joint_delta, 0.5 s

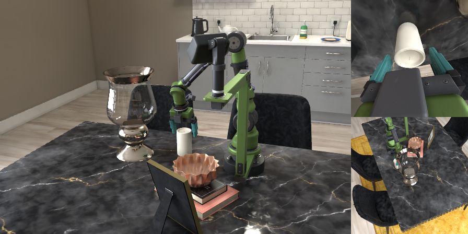R joints 2 4 3 132 -35 55 -84, 280 -46 888, -2 -25 -97, 100 -9 0, 94. Camera -237 1309 1502, 36 -87 -35, -93 -37 -3

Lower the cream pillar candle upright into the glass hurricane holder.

R497540498517494438550500
